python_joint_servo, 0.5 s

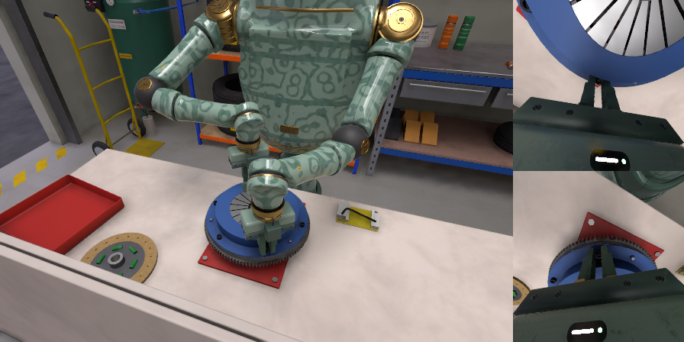R joints 63 30 -97 122 88 -104 90, 287 -84 87, 0 0 -100, -61 79 0, 12. L joints 43 -8 -28 65 57 -129 112, 511 45 86, 1 1 -100, -59 81 0, 13. Torso joints 402. Base. Camera 925 170 642, -75 -27 -60, -33 94 -1
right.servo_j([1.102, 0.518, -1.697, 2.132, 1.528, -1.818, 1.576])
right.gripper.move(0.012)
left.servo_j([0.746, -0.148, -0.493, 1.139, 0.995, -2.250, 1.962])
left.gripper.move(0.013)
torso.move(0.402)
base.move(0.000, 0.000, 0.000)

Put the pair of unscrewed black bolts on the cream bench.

right.servo_j([1.102, 0.522, -1.680, 2.140, 1.549, -1.837, 1.544])
right.gripper.move(0.000)
left.servo_j([0.745, -0.158, -0.476, 1.150, 0.996, -2.275, 2.010])
left.gripper.move(0.000)
